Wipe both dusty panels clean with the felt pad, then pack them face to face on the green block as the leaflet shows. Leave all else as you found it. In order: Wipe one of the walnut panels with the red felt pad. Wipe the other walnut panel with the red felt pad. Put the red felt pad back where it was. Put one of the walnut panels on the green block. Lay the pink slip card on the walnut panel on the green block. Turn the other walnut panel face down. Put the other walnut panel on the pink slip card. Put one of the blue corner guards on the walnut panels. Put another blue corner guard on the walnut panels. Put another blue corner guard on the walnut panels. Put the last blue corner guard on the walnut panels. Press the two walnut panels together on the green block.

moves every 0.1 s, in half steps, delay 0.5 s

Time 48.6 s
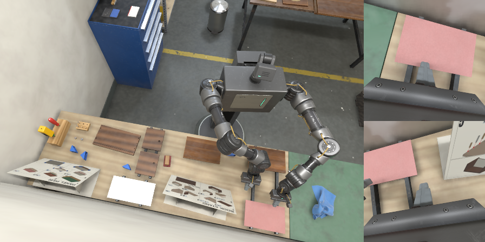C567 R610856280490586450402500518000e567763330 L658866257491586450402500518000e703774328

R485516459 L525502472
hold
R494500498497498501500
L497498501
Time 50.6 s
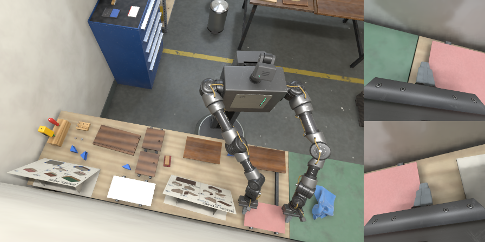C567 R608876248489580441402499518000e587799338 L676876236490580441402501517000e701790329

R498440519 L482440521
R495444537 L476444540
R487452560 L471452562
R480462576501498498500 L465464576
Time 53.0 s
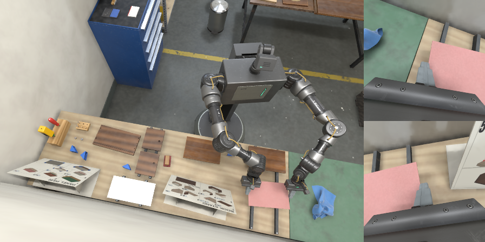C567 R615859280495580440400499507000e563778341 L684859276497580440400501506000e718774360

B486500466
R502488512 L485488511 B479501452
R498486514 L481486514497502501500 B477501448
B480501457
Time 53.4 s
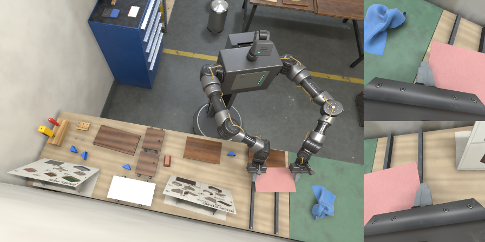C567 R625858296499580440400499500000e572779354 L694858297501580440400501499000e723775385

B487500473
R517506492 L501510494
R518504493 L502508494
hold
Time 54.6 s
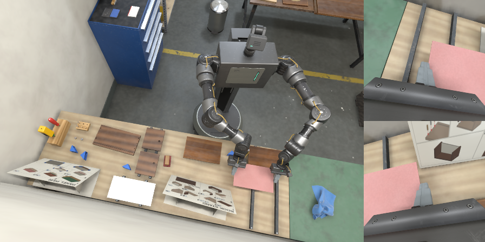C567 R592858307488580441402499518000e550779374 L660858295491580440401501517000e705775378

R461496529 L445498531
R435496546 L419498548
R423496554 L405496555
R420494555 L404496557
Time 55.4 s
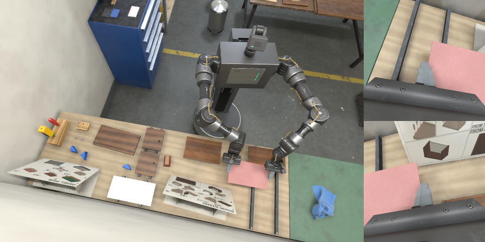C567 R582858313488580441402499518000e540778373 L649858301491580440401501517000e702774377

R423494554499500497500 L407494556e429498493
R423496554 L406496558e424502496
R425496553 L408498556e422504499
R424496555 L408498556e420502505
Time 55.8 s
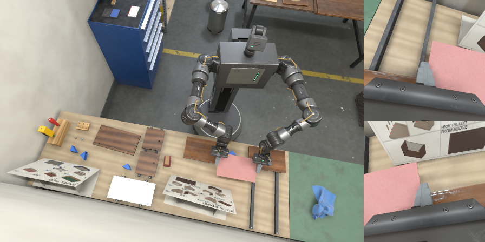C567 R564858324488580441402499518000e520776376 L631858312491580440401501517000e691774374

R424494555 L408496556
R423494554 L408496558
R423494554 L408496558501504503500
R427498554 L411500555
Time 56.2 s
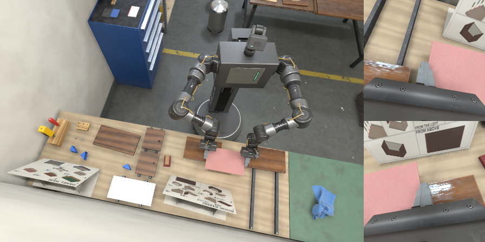C567 R543857336488580441402499518000e497774385 L611857324491580440401501517000e672773372

R430504551 L414508553
R446518540 L432520543
R471532522 L456534527
R492532509 L477536514
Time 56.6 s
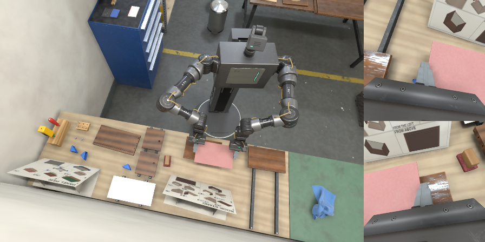C567 R527857346488580441402499518000e483774395 L595857334491580441401501517000e659774373

R504516502
L494504504
R508496501499500497500
hold
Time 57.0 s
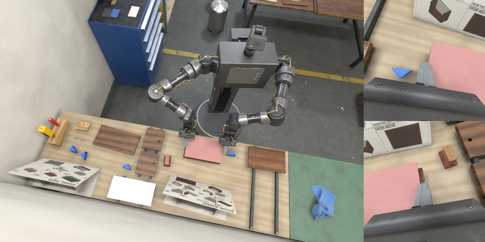C567 R512860355488580441402499518000e466777412 L580860343490580441402501518000e643777377

hold
hold
R510502498e499498497 L495506502
R512508498499498497500e502500496 L497512503499500502500
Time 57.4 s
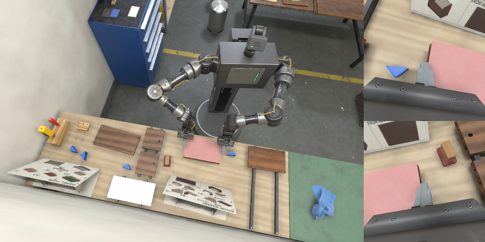C567 R511864356488580441402499518000e464781415 L579864343490580441402501518000e640781378

R512510498 L496514505
R510508498 L494512504
hold
R509498499
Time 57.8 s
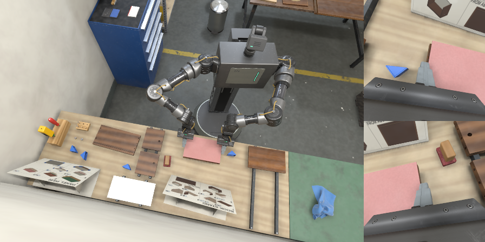C567 R511864356488580441402499519000e464781415 L579864343490580441402501518000e640781378

hold
hold
R501498503 L500498500
R494494504 L509494499
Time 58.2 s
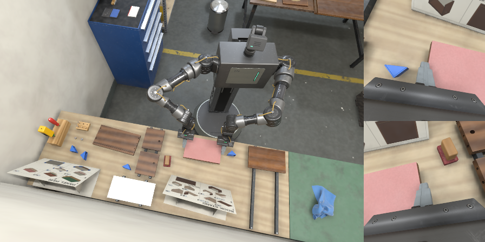C567 R511867355488580441402499518000e465782414 L579867344491580441402501517000e640783378

R488478503 L514480497
R488462503 L514464497
R494450504 L507452499
R498450504 L504450500
R498468499 L502468501
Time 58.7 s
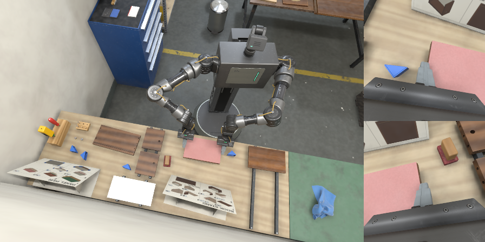C567 R511867356488580441402499518000e464782415 L579867344490580441402501518000e640783378

hold
hold
hold
R538494499502500496500 L545504497504498502500e545492487
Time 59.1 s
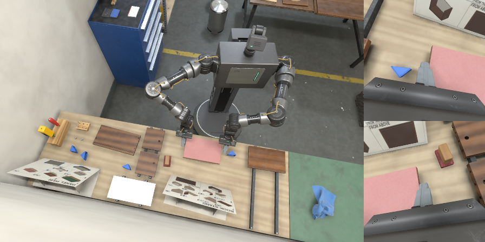C567 R509860356489580441402500518000e462778419 L581860343489580441402500518000e643778377

R577488498505500493500 L590506497508498506500e593492475
R605486495505500493500 L614510497510498507500e619498475
R615488495507502494500 L619514497510496507500e621504482
R616482493508502492500e610448397 L611506495508496506500e620498488
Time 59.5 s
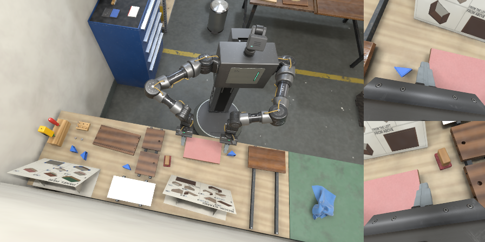C567 R509856356489580441402500518000e462776419 L582856343489580441402500518000e644775377

R612488498507502490500e615442410 L607508500509498504500e622502500
R609488499507502490500 L607508500511498505500e626504506
R614492499508502492500e614464438 L609510499510496507500e628506516
R615496495508500492500e613464449 L610510497508496506500e622506526
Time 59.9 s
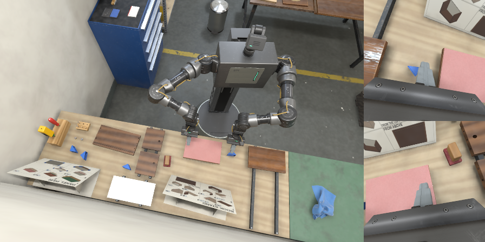C567 R522855356493582443402504518000e471773406 L596858344488582444401497517000e660775373

R615502495506500492500e607478459 L608510496508498506500e620506534
R613508496507502490500e597502466 L607508498508498506500
R610516497507502490500e591516471 L605508499509498504500
R610522497507500490500e588520477 L606510497511498505500
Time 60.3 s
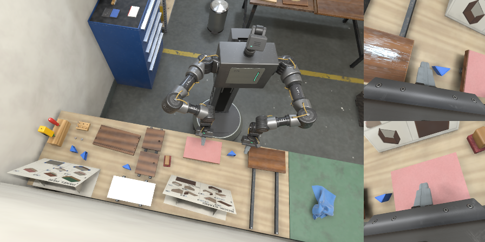C567 R547852356497585447402509519000e496763387 L620859343485585450401491514000e687775373

R610526497508500491500 L607510498510496507500
R611528495508502492500 L610508497508496506500
R610532497506502492500 L608508496508498506500
R607532498507500490500 L606508497508498506500
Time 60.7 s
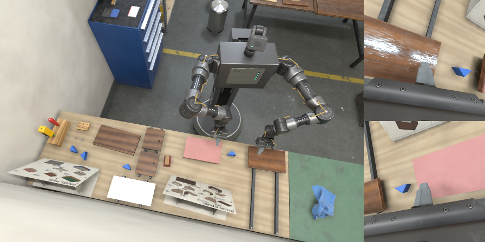C567 R572852355502587451403514521000e520759378 L644861343482587454402486511000e713776381

R606530497507500490500 L607508498509496504500
R595526497506502492500 L603508498509496504500
R580522497503502493500 L597508498508498506500e538496543
R546512498 L561506500
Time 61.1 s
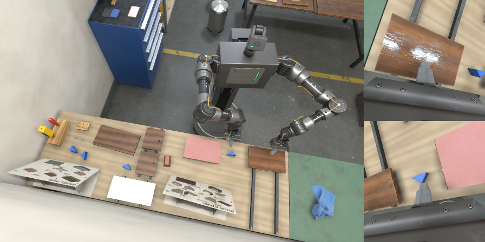C567 R596858355507590457404518523000e540765374 L668863344480590460402481508000e734778395

L520500500502498501500
hold
hold
hold
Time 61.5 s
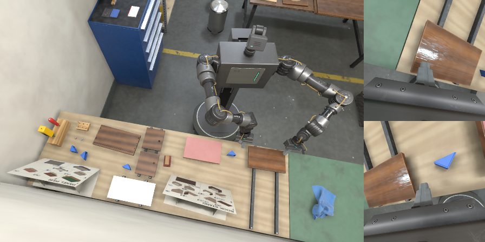C567 R618864355512591461406523525000e556773374 L691865344477591466403477504000e747779408

hold
R503500499
hold
hold
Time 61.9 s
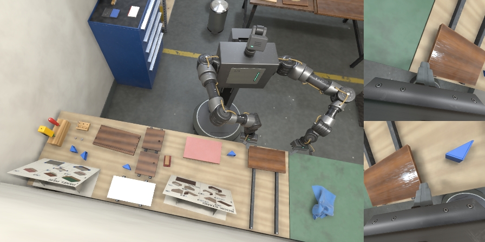C567 R624866355513591462407525526000e561775375 L699866344475591468403475503000e750778412

hold
hold
hold
R502516501 L499518502
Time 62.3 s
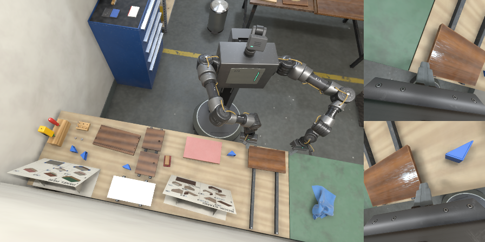C567 R625866355514591462407525526000e561775375 L699866344475591468403475503000e750778412

R504534502 L497536501500502500500
R506542502 L496542500
R506536502 L496536500
R513520499 L488520503
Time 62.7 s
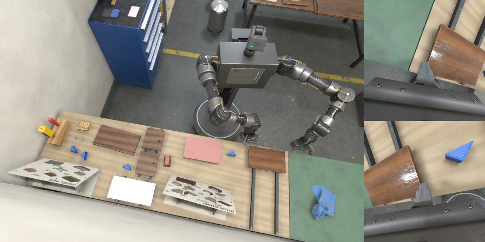C567 R624866355514591462407525526000e561775375 L698866344475591468403475503000e750778412

R521506496500502500500 L478506506
R516500498 L481498505
R511500500501500498500
hold
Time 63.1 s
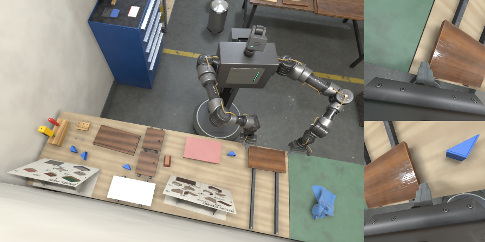C567 R625872355514591462407525526000e562780375 L698872344475592468403475503000e749781410

hold
R509472495490500498500 L489470495492502503500
R507444490480500500500 L489442489482502506500
R505426483476498501500 L486426483475502509500
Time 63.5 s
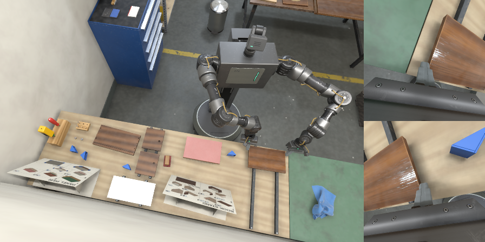C567 R628874355512592462406524526000e565782376 L696875344476592468403476503000e748783409

R506422476473498502500 L484422476473502508500
R503424467473500502500 L482424466473502508500
R501430457471500501500 L479430458472502510500e513486516
R501438448471498501500 L478436449472502510500
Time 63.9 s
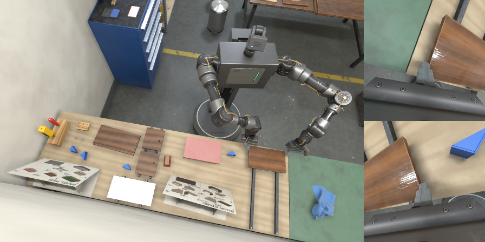C567 R627871354511590458406524525000e566779376 L696871343477590464403476504000e750781412

R501440446473498502500 L477438447475502509500
R502438460486498498500 L480436461
R505436478502498496500 L483434478503504503500
R508450501518498493500 L484450502520504500500
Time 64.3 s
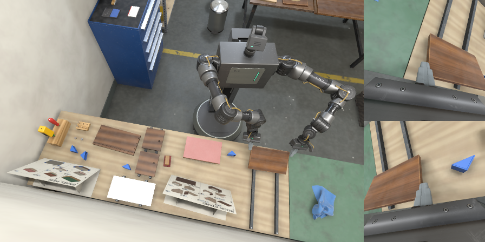C567 R627857349509582444405525521000e568771377 L695858338475582449403475508000e753779416

R511470520529498488500 L489470521531502498500
R512486529535500489500 L494486530536502498500
R515496530537500490500 L496496529538502497500
R515500530537498490500e477500497 L497500532539500495500
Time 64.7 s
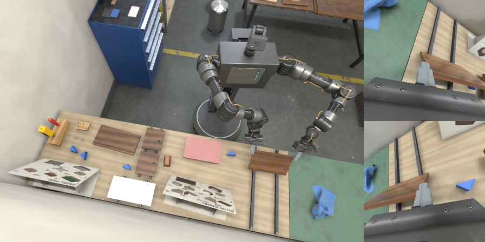C567 R625845339507573432405525517000e569763378 L694845328473573437404474512000e753777417

R515500530538498488500e480502496 L496500531539500495500e461466464
R513498532538500488500 L496496531537502496500
R513498532535500489500e490502498 L495494533537502496500
R513498532537498490500e497492501 L495498533538500497500
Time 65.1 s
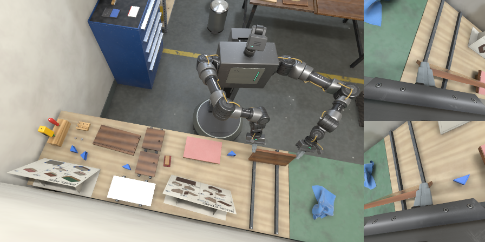C567 R626839342510586450406524524000e562759377 L694839332475586456403475507000e748768409

R515496530537500490500e497498501 L496498531538500497500e446468459
R516496529538500488500e501510498 L496498529539502495500e435458459
R512500523535500489500 L495498522537502496500e431468457
R505510493524500491500 L489510495525500498500e432494456
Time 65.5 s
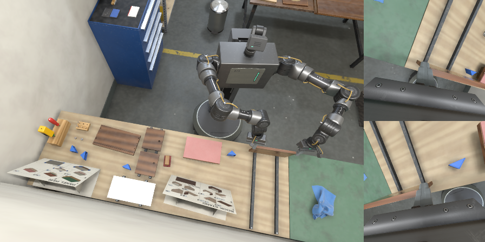C567 R627839348513595473407521530000e559759376 L695839337478595478402478501000e742763403

R502522464511500494500 L485522465513500499500
R501526448 L483526447
R498524443 L481524442500500504500
R497524442493500497500 L479526443494500504500
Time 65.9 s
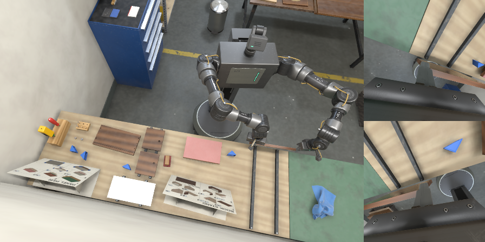C567 R628840354518598501408516535000e559759376 L696840344482598506402483495000e731756395

R498528443486500498500 L478530445487500505500
R499534445483500499500 L479536447482500506500
R501540448480500500500 L481544448482500507500
R503548453480500500500 L481550453482500507500
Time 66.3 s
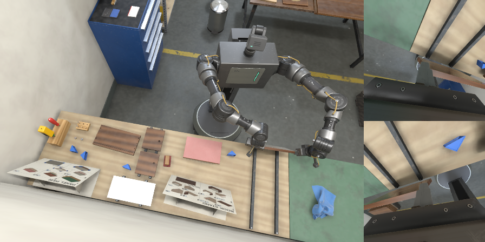C567 R627844349520597512408514537000e564763377 L695844338485597518401486493000e716758385

R503550458480500500500 L482552460482500506500
R504552465480500500500 L484554467482500506500
R506552472480500500500 L483554473482500507500
R506548481483500499500 L484548482484500506500
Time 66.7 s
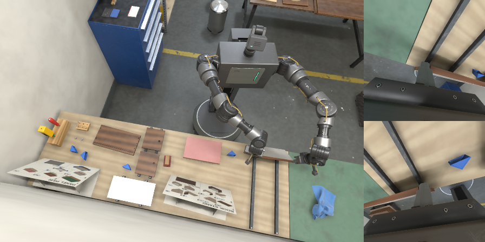C567 R624851336519598505408516536000e570768378 L693851326484598510401484495000e707764380

R507540488486500498500 L487542490487500505500
R508536491486498496500 L488538493487500505500
R509534493488498497500 L487534494489500506500
R510520498 L488520497
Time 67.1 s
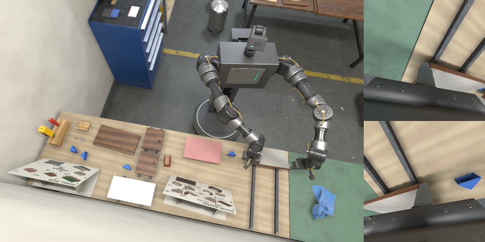C567 R623862327516598492407518533000e572776378 L692862317482598498402482497000e708773379

hold
R509500499497500497500 L489500500
hold
hold
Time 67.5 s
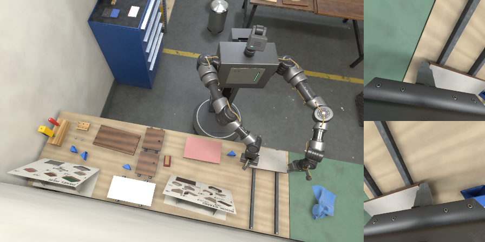C567 R623872324515597481407520531000e571782378 L691872314480597487402480498000e712780381

R495498502 L503500497
R483500508498498499500 L518502499497502501500
R485500524494496508500 L522502516489506495500
R495500541488492519500 L518500538480510487500
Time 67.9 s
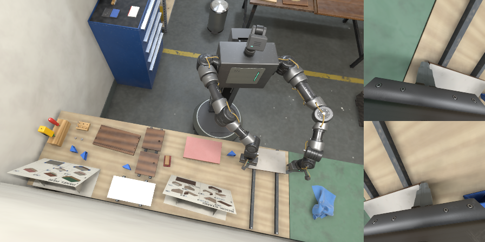C567 R623875324515596478407521530000e570784378 L691875313480597485402479499000e713782381

R508498551481488524500 L514498549474510485500
R511500555479488528500e531496509 L511500555472510484500
R508502551480490526500e539508510 L508500551472512484500
R509502545483490523500e538508512 L504500545476512485500
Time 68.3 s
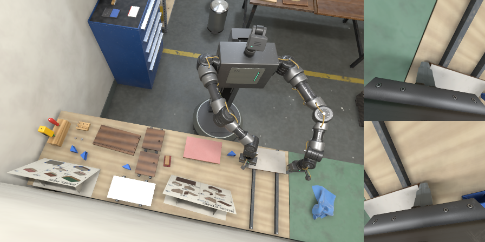C567 R621875324515596478407522530000e567783377 L693875313479596484402479500000e714782382

R504500526489494515500e527502509 L502500527484506491500
L501498509
hold
R498502499
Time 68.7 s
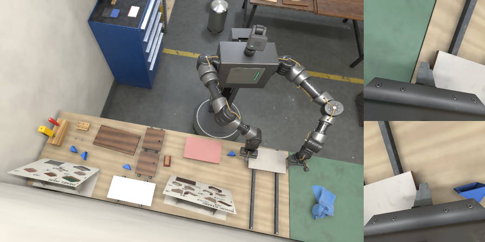C567 R622875336500593464402507520000e572781378 L696875324489594466401493511000e733779394

hold
hold
R499498502
hold
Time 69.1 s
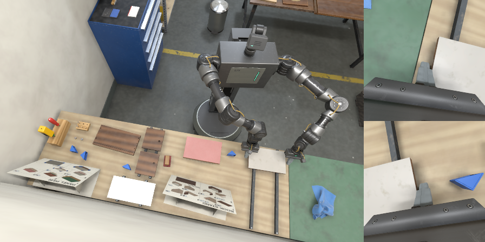C567 R623875340493590458401500516000e575781379 L696875329493590458401500515000e737779397

hold
hold
R509500499 L490500502
R516500498 L483500504
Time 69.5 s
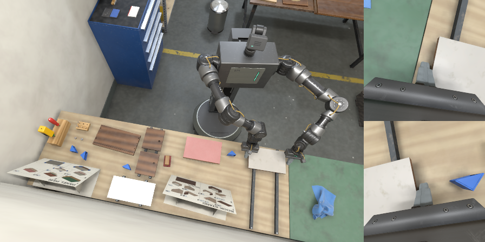C567 R622875340493591458401500516000e576782379 L696875329493591458401500515000e737779397

R521500496 L479500504
R518500494 L481500503
R512500498 L486500503
hold
L485500500501504503500
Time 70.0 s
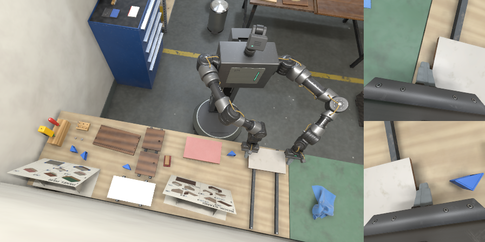C567 R623875340493591458401500516000e576782379 L696875329493591458401500515000e736779396

hold
hold
R509474499 L484474502501502503500
R504450502 L478450501
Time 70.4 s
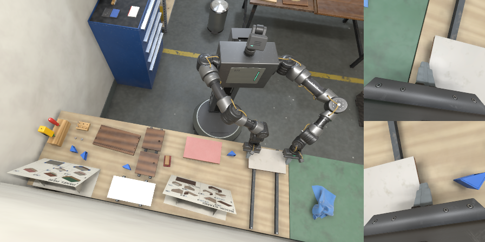C567 R625875340492591458401499516000e579782381 L694875329495591458401501514000e735779395

R483438504 L458436506
R460442511 L436442512
R435456514 L409456513
R419472515 L393472515
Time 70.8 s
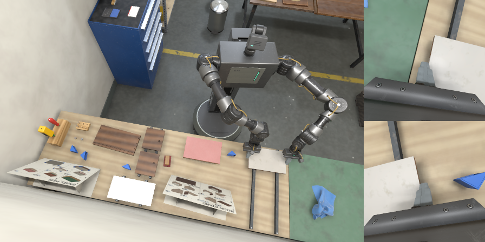C567 R625875340492591458401499516000e580782381 L694875329495591458401501515000e735779395

R413480515e410458487 L386480517
R412480517e422448495 L386480517500504504500
R411480520e416454499 L385478520
R413478521500500496500e406472501 L387478521
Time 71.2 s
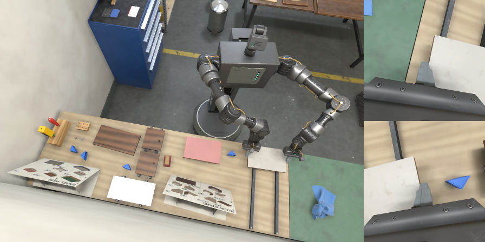C567 R620865340492590458401498516000e572774378 L688865330495591458401502515000e733773394

R411482519e406478506 L385480518
R410484516e404480511 L384484518
R410484516 L384486518
R411486519 L385486520e403488478
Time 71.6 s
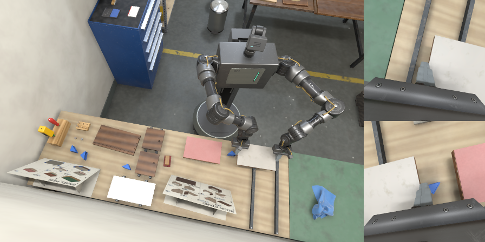C567 R597860344491590458401498516000e549763374 L665860333495591458401502515000e717770383

R411488520 L384488522500504504500
R411490519500500496500e394506533 L387490521
R410492516 L387492521
R410494516 L385494520
